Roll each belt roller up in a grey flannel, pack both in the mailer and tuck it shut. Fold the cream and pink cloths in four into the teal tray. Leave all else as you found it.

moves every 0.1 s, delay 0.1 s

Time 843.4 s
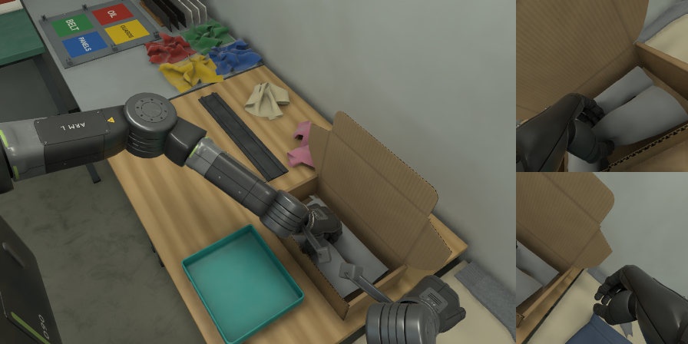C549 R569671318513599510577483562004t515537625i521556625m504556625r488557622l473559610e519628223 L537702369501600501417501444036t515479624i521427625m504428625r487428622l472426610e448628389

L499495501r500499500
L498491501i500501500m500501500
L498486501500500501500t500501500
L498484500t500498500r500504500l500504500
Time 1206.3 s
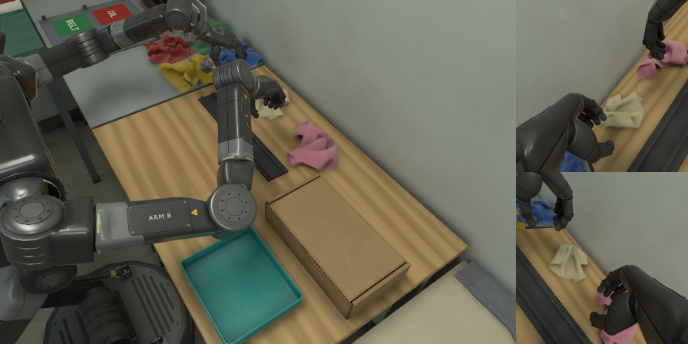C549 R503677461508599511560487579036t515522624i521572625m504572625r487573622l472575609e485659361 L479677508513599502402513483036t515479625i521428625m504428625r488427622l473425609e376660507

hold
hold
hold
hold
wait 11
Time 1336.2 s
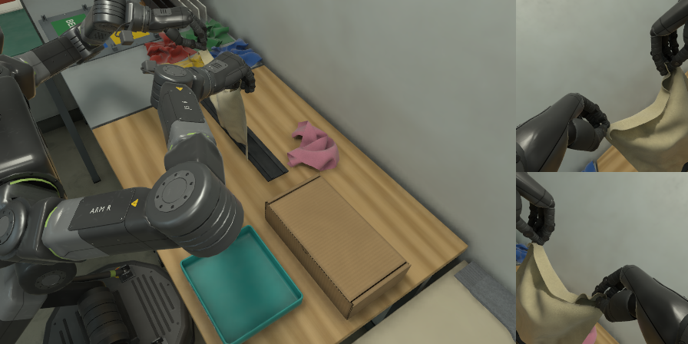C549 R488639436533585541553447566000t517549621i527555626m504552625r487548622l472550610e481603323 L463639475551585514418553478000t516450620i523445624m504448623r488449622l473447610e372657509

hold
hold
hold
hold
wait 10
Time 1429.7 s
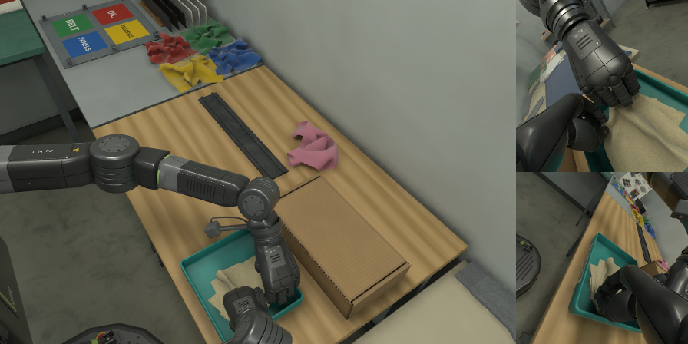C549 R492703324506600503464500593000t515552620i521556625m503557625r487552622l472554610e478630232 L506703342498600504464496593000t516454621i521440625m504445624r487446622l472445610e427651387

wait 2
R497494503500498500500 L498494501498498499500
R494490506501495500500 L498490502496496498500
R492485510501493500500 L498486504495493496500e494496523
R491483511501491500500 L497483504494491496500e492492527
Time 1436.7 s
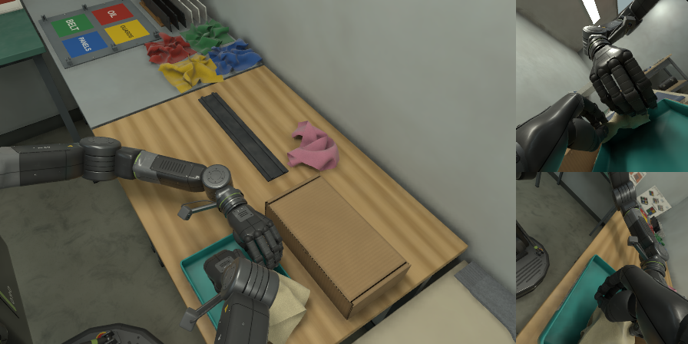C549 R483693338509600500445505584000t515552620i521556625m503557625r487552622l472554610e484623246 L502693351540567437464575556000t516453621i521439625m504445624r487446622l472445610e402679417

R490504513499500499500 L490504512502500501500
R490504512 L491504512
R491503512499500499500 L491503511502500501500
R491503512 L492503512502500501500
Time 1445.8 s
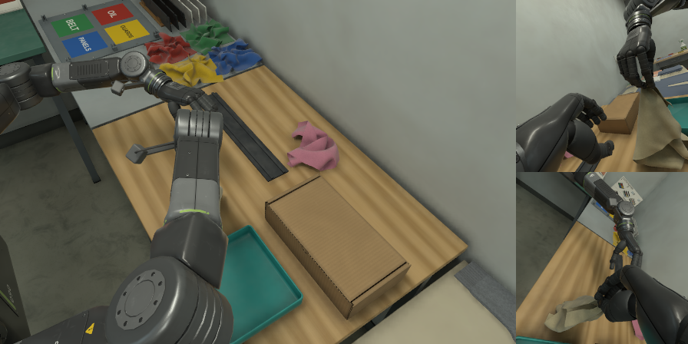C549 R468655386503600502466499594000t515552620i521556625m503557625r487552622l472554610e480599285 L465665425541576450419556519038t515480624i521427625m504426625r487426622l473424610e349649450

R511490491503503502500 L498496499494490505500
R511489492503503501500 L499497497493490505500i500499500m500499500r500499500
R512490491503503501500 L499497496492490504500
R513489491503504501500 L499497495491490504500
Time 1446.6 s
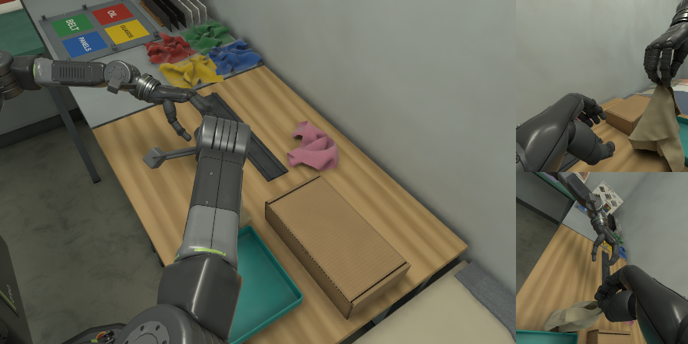C549 R479647379499599510476490596000t515552620i521556625m503557625r487552622l472554610e481601273 L464663423547569445412544480041t515481624i521425625m504425625r487425622l473423610e342641450

R514489490503503501500 L499498491488488503500
R514490490503503501500e501502493 L498498490488489503500i500499500m500499500r500499500l500499500e500464498
R511492491503502501500e501503490 L498498490490492502500e505455494
R509493492503502501500 L498498491491494502500e510451492
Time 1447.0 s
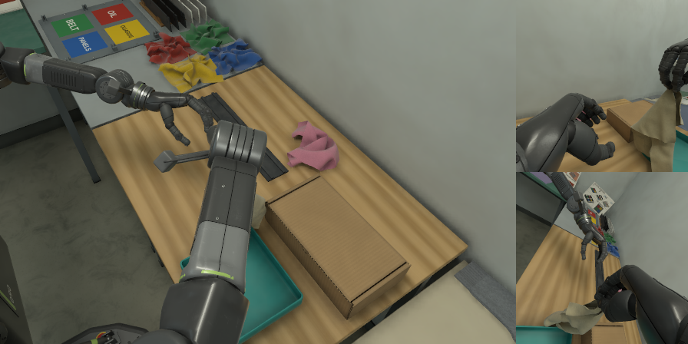C549 R485643376498599515480485597000t515552620i521556625m503557625r487552622l472554610e482602269 L463663419553561441416535460042t515482624i521425625m504425625r487424622l473422610e342627449

R508493493502502501500 L498499494492493502500e512454490
R509493493502502501500 L497500494492493503500e510462490
R509492493502502500500 L498500494491492503500e509474492
R509494493501502500500 L498500493492492502500e505488496
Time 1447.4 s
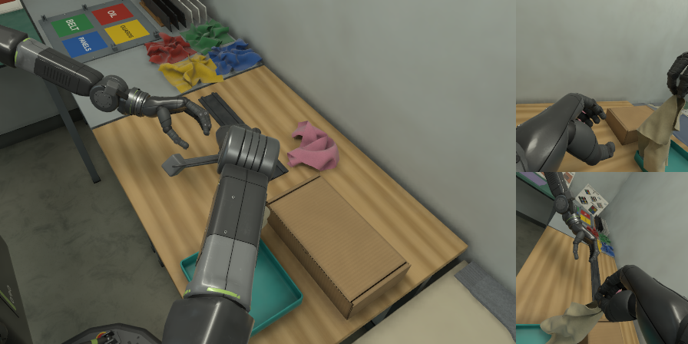C549 R489640374497598518483482597000t515552620i521556625m503557625r487552622l472554610e482603266 L463662417558555440419527448042t515482624i521424625m504424625r487424622l473422610e346612445

R508494494501502501500 L498499494493493502500t500501500i500499500e502496498
R506494495 L498499495494495502500e501498499
R504496496501501500500 L499499496495496501500e502498499
L499499497
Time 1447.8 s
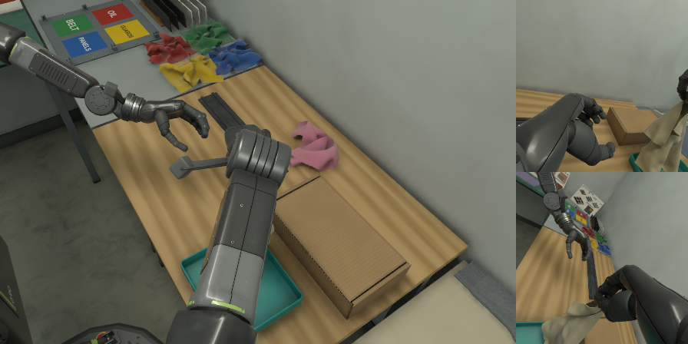C549 R492638372497598519486480597000t515552620i521556625m503557625r487552622l472554610e482604264 L463662415562551440424520438043t515482624i521424625m504424625r487424622l473422610e346610445

hold
R499498499
hold
hold
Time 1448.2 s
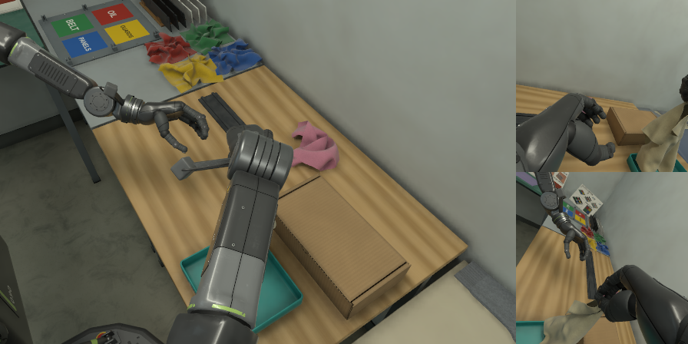C549 R492638371497598520486480597000t515552620i521556625m503557625r487552622l472554610e482604264 L463662414563550440425519437044t515482624i521424625m504424625r487424622l473422610e347610445

hold
hold
hold
hold
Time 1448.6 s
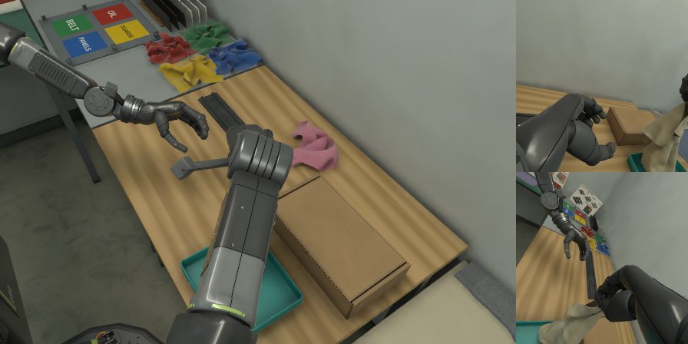C549 R492638371497598520486480597000t515552620i521556625m503557625r487552622l472554610e482604264 L463662414563550440425519437044t515482624i521424625m504424625r487424622l473422610e347610445

hold
hold
hold
hold
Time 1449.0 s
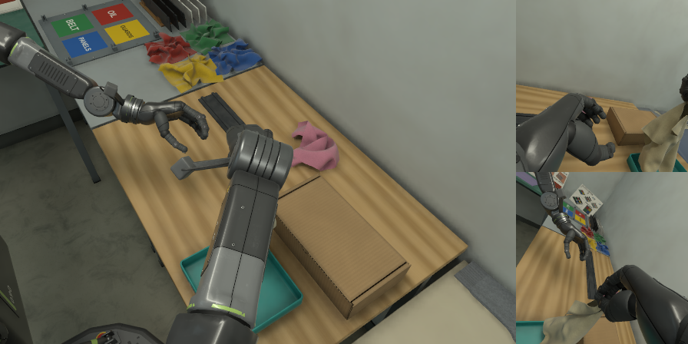C549 R492638371497598520486480597000t515552620i521556625m503557625r487552622l472554610e482604264 L463662414563550440425519437044t515482624i521424625m504424625r487424622l473422610e347610445

hold
hold
hold
hold
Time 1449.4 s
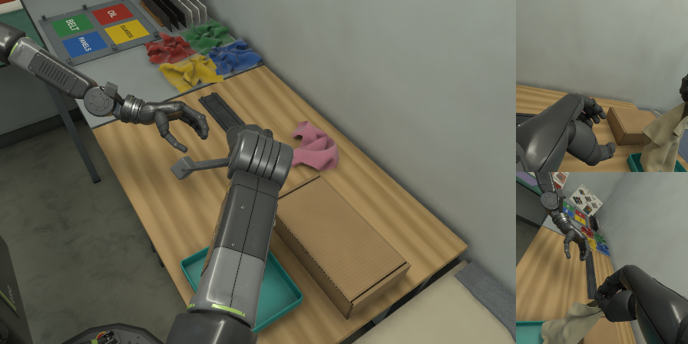C549 R492638371497598520486480597000t515552620i521556625m503557625r487552622l472554610e482604264 L463662414563550440425519437044t515482624i521424625m504424625r487424622l473422610e347610445

hold
hold
hold
hold
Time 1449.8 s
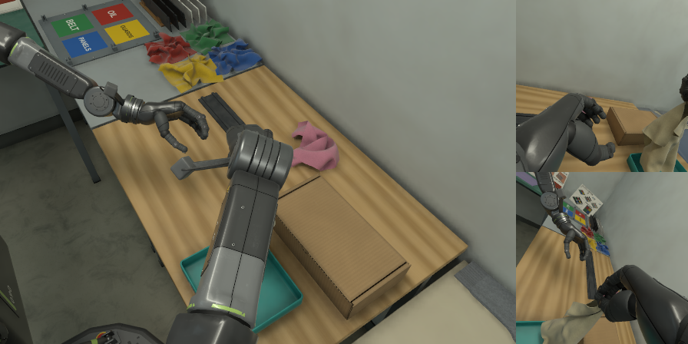C549 R492638371497598520486480597000t515552620i521556625m503557625r487552622l472554610e482604264 L463662414563550440425519437044t515482624i521424625m504424625r487424622l473422610e347610445

hold
hold
hold
hold
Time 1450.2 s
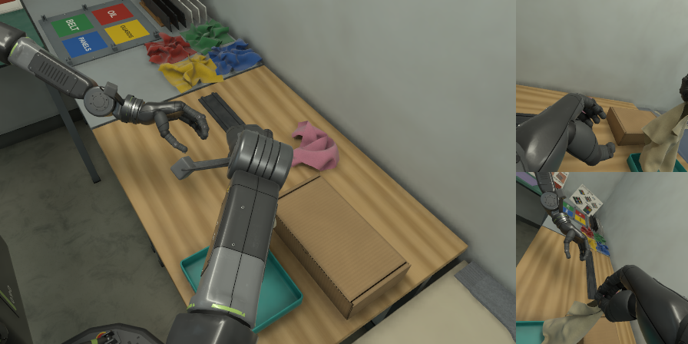C549 R492638371497598520486480597000t515552620i521556625m503557625r487552622l472554610e482604264 L463662414563550440425519437044t515482624i521424625m504424625r487424622l473422610e347610445

hold
hold
hold
hold
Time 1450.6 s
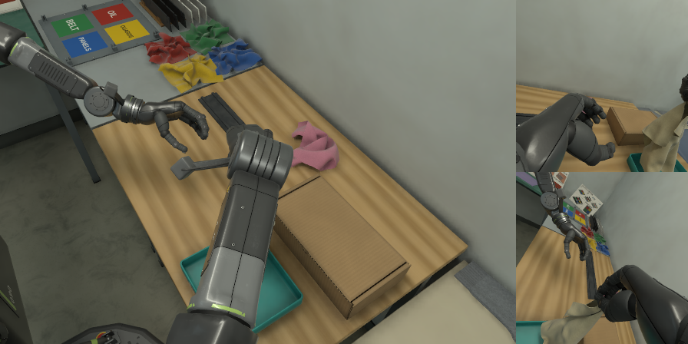C549 R492638371497598520486480597000t515552620i521556625m503557625r487552622l472554610e482604264 L463662414563550440425519437044t515482624i521424625m504424625r487424622l473422610e347610445

L503495493499501501500r500501500l500501500
L506491486498501502500t500495500i500503500m500501500r500503500l500503500
R500499499501500500500 L510486480497502502500t500498500i500502500m500502500l500500499
L512484476497503503500t500496500m500501500r500504500l500504500
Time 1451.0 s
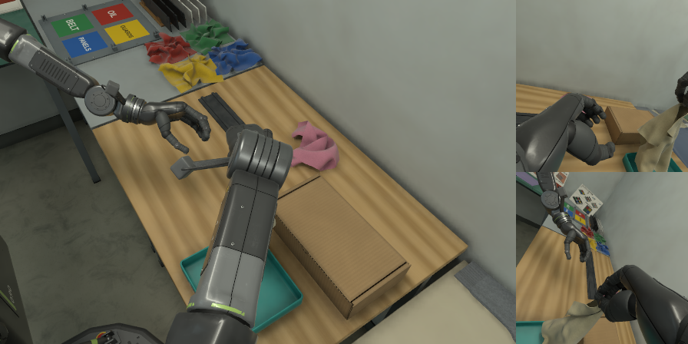C549 R492638371497598520486480597000t515552620i521556625m503557625r487552622l472554610e482604264 L465659410561549438423515438039t515480624i521425625m504425625r487426622l473424609e350606443

L513483473497503503500t501487498i499507499m500504499
L513484472496503503500t500496500i500505500m500504500r500503500l500505500
L512488474496503503500m500504500
L511491476497502502500t499500500m500500501r500502500e520485488
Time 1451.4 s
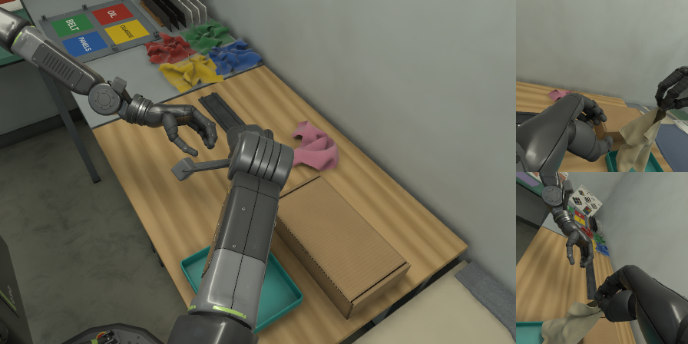C549 R493638371497598521486479597000t515552620i521556625m503557625r487552622l472554610e482604263 L471653398555549432420508441029t516474624i521430625m504429625r487430622l473428609e359598438

L510495478497502501500t500491498i500504499m500502500e520488489
L509498479497502501500t500502500i499500500m500500501r500502500l500501500e518493492
L508500480497502501500t500499500i500502500m500502500
L508499481498502501500t500504502i500500501m500502500r500502500l500502500
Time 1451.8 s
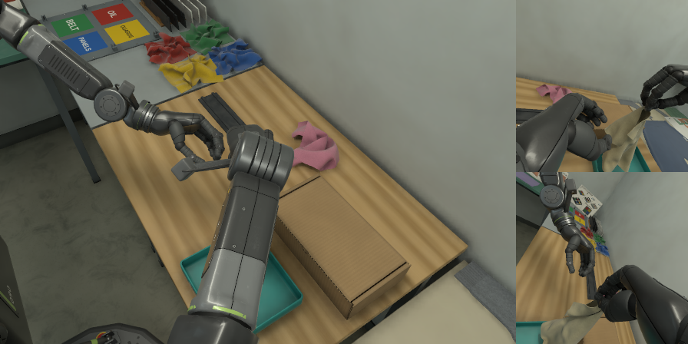C549 R493638371497598521486479597000t515552620i521556625m503557625r487552622l472554610e482604263 L475652389552547429418504443026t515472623i521432625m504430626r487432622l473429609e366594434

L508500482498502501500t500500501m500501499r500501500
L508499482497502501500t500493499i500503499m500503499r500501500l500502500
L507499483t500499500i500501500m500501500r500501500
L505500486498501500500t500496499i500503499m500502500l500502500
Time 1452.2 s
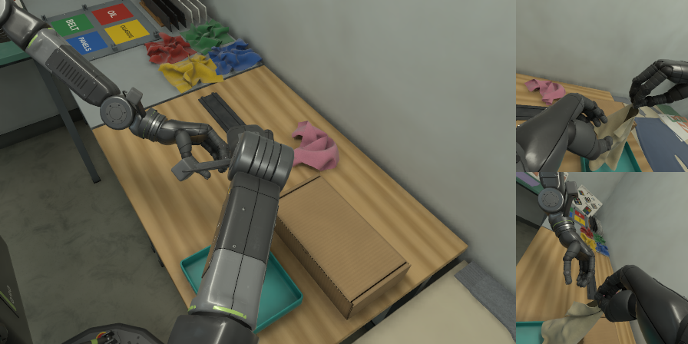C549 R493638371497598521486479597000t515552620i521556625m503557625r487552622l472554610e482604263 L479652382550545426417501445020t515469624i521434625m504433625r487433622l473431609e373594431

L504500489t500503501i500500501m500501501r500501500e510498494
L503499492499501500500t500499500i500501500m501500500e508496494
L501498496t500495499i500502500m500501500
Lt500502500i500501500
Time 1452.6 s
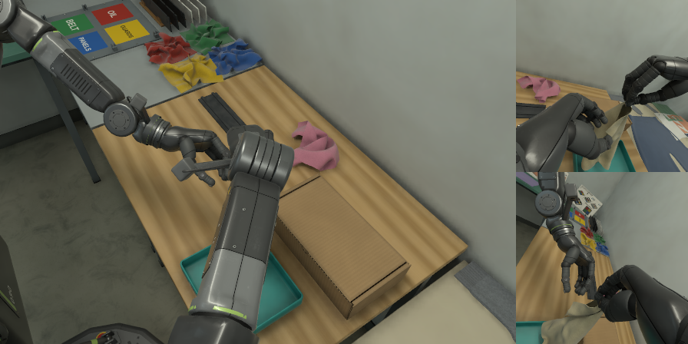C549 R493638371497598521486479597000t515552620i521556625m503557625r487552622l472554610e482604263 L480652378549544425416500446019t515469624i521435625m504433625r487434622l473432609e376592429

Li500499500
Li500499500
hold
hold
hold
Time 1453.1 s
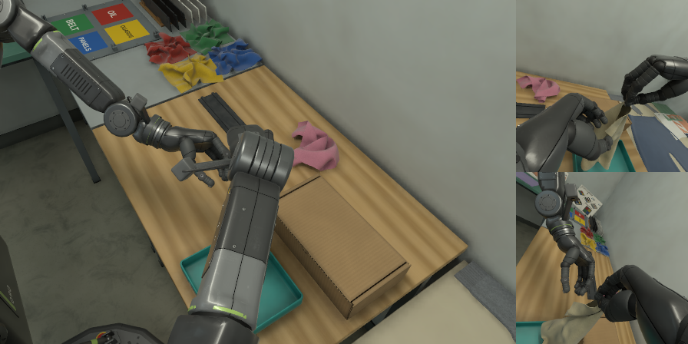C549 R493638371497598521486479597000t515552620i521556625m503557625r487552622l472554610e482604263 L480653379549544425416500446022t515472624i521435625m504434625r487434622l473432609e376593429

L498499500
hold
hold
hold
L501500497
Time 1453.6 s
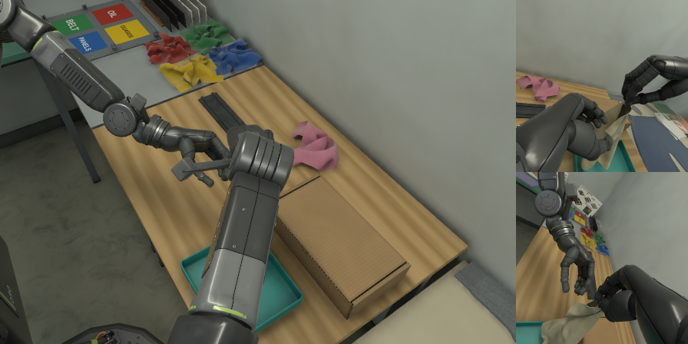C549 R493638371497598521486479597000t515552620i521556625m503557625r487552622l472554610e482604263 L480653379549544425416500446022t515472624i521435625m504434625r487434622l473432609e376593430

L503502495
L504503493
L504503493
L504503493
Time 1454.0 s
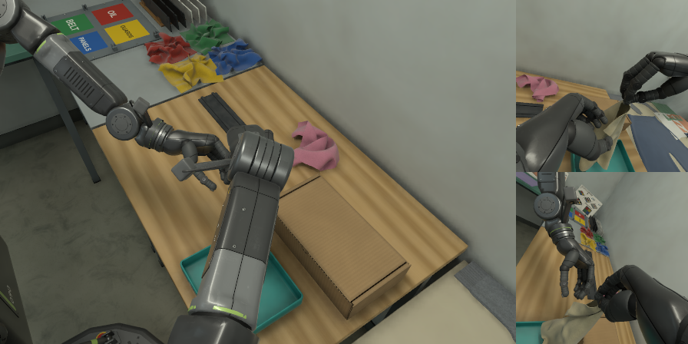C549 R493638371497598521486479597000t515552620i521556625m503557625r487552622l472554610e482604263 L482654376549544425416500446022t515472624i521435625m504434625r487434622l473432609e379593428

L504503493
L503503493
L503502493t500498500i500502500m500502500r500502500l500502500
L502501497500499500500t500496500m500501500
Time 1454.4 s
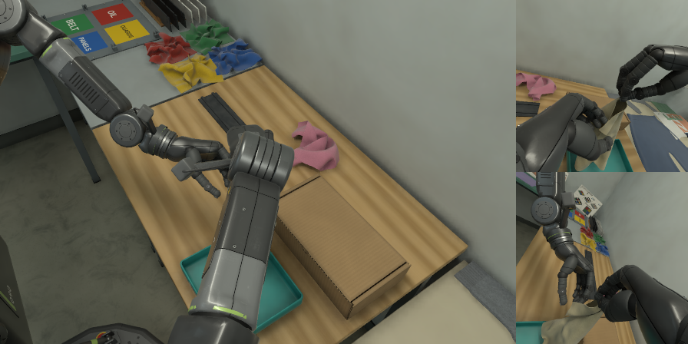C549 R493638371497598521486479597000t515552620i521556625m503557625r487552622l472554610e482604263 L484656373549544425416500446022t515472624i521435625m504435625r487434622l473433609e383593426

L501500499t500499500m500501500r500502500
L501499501t500498500i500501500r500505500l500504500
Lt501491498i500505499m500503500r500506500l499505500
L500499501t500497500i500503500m500504500r500503500l500503500
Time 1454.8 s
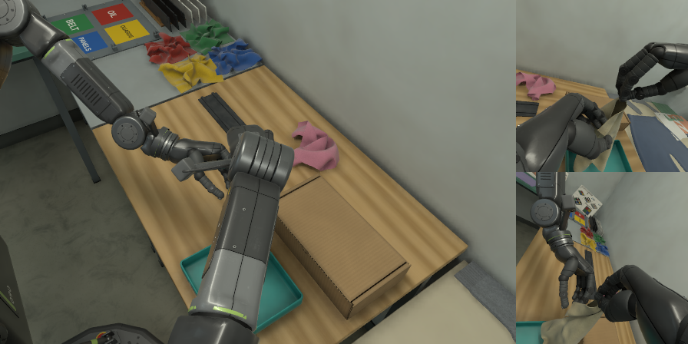C549 R493638371497598521486479597000t515552620i521556625m503557625r487552622l472554610e482604263 L485656373549544425416500445016t515468624i521438625m504436625r487439622l473437609e384593425

L500499501t500498500i500504500m500504500r500502500l500503500
L500498501i500500501m500502500r500501500
L500498501t500495498i500503499r500503500l500504500
L500499501t500500501i500502500m500502500l500502500
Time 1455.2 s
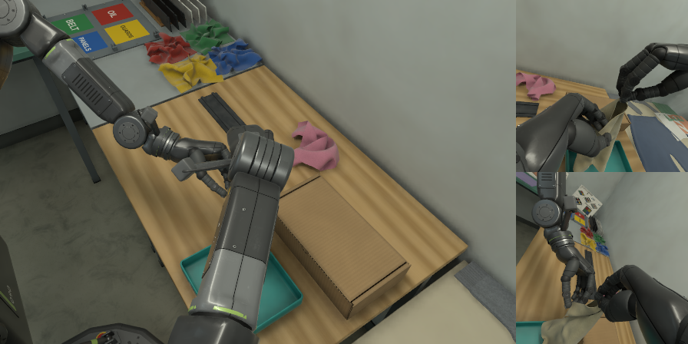C549 R493638371497598521486479597000t515552620i521556625m503557625r487552622l472554610e482604263 L485656374549544425416500445009t515465623i521441625m504440625r487442622l473440609e384593426

L501499501t500498501i500505500m500504500r500504500l500504500
Lm500505500r500505500l500505500
L500499501t500496500i500505500m500505500r500505500
Lt500495500i500505500m500505500r500505500l500505500
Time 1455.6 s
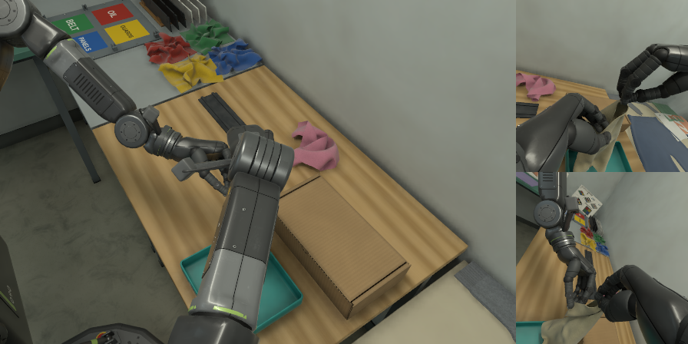C549 R493638371497598521486479597000t515552620i521556625m503557625r487552622l472554610e482604263 L486656374549544425416500445002t515463624i521446625m504445625r487447622l473445609e384593426

Li500505500m500505500r500506500l500505500
Lt500495500i500506499m500505500l500505500
Lt500494499i500506498m500505500
Lt500492499m500505500
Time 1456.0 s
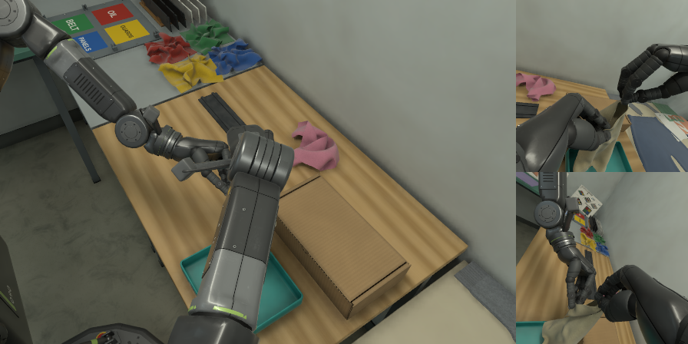C549 R493638371497598521486479597000t515552620i521556625m503557625r487552622l472554610e482604263 L486656374549544425416500445000t515461625i522449626m504450626r487453622l473451609e384593426

Lt501488496i499508497m500503498
Lt502476490i498514494m501505496
Lt504466483i497520491m501508495
Lt504466482i497521490m501509495
hold
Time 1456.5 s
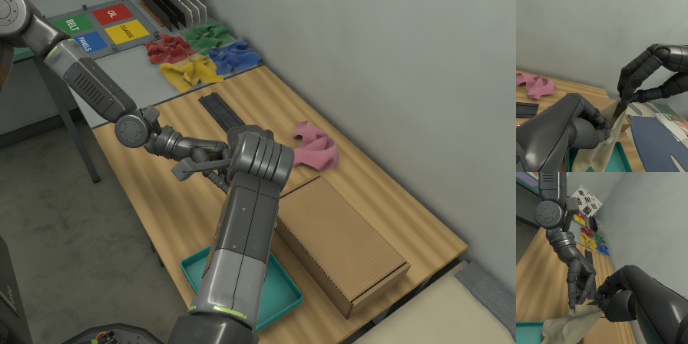C549 R493638371497598521486479597000t515552620i521556625m503557625r487552622l472554610e482604263 L486656374549544425416500445000t515458625i522449626m504452624r487453622l473451609e384593426

hold
hold
hold
hold
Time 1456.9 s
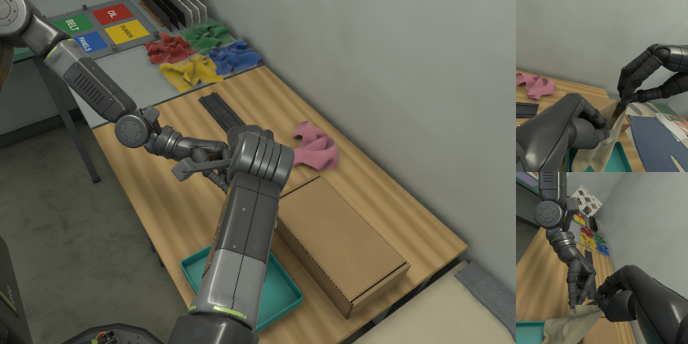C549 R493638371497598521486479597000t515552620i521556625m503557625r487552622l472554610e482604263 L486656374549544425416500445000t515458624i521449626m504453624r487453622l473451609e384593426

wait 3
L497494504502500501500
L494489508504500501500
L491484512506499502500e487476486
L490484513507498502500m501506497e486472481
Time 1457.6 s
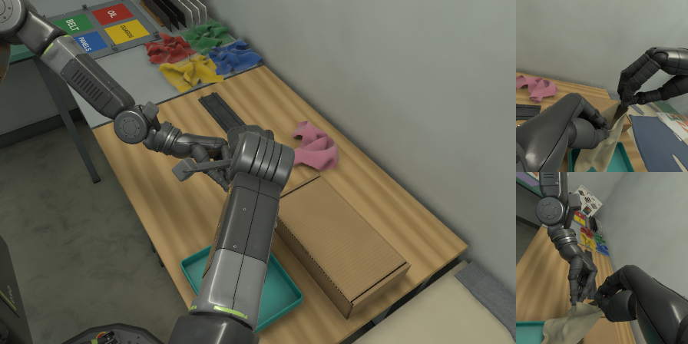C549 R493638371497598521486479597000t515552620i521556625m503557625r487552622l472554610e482604263 L485653377549547427417501445000t515458624i521449626m504454624r487453622l473451609e380588423

L492485511507499502500e487477483
L493489509506499502500
L496493506
L498497502
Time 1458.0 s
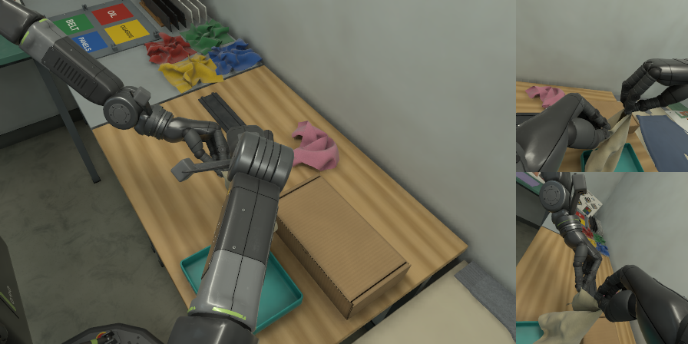C549 R493638371497598521486479597000t515552620i521556625m503557625r487552622l472554610e482604263 L482648382549555433418504443000t515458624i521449626m504454624r487453622l473451609e376581418

hold
hold
hold
hold
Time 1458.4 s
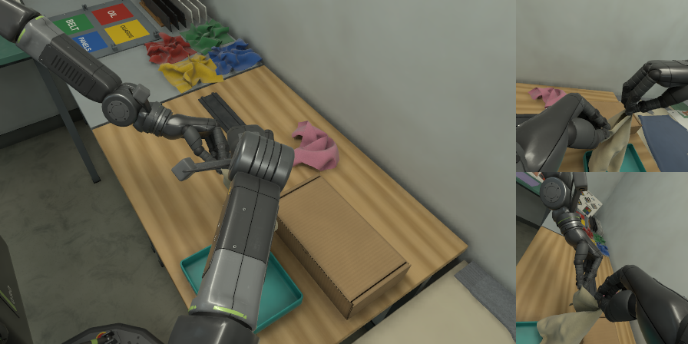C549 R493638371497598521486479597000t515552620i521556625m503557625r487552622l472554610e482604263 L482648382549555433418503443000t515458624i521449626m504454624r487453622l473451609e376581418

hold
hold
hold
hold
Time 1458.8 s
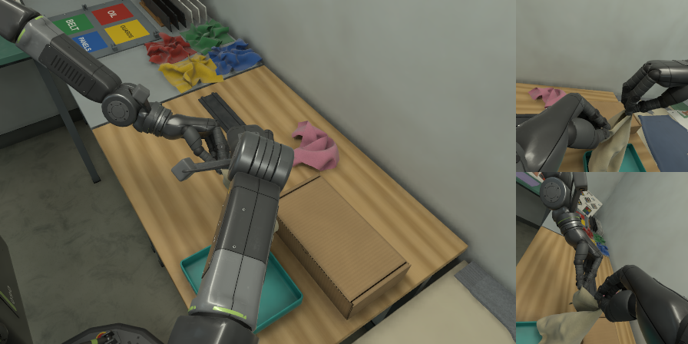C549 R493638371497598521486479597000t515552620i521556625m503557625r487552622l472554610e482604263 L482648382549555433418504443000t515458624i521449626m504454624r487453622l473451609e376581418

hold
hold
hold
hold
